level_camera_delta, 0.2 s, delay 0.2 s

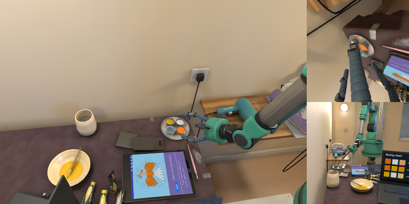R 207 784 618, -55 60 59, 41 80 -44, 101. Camera 880, 4 72 70, 100 -5 0

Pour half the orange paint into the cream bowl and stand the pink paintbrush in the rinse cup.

R483538523500499500465
